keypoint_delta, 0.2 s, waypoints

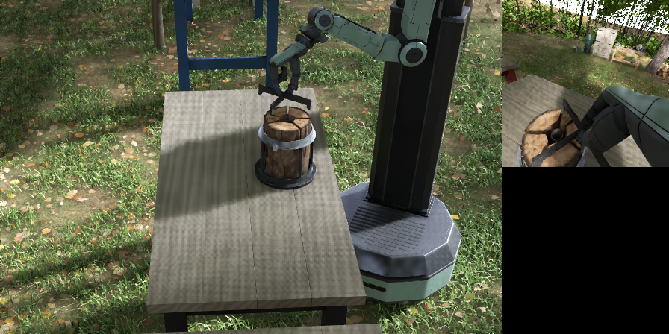R 110 1139 1976, 2 92 -39, -99 -3 -12, 1, tips 18 41 148, 22 68 150, 8 54 76, -13 52 67. Base. Camera 1412, 0 59 81, 100 0 0

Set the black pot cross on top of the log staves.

R503505458500500498509500497t507528489i504474488m500500500r500500500 B500500500
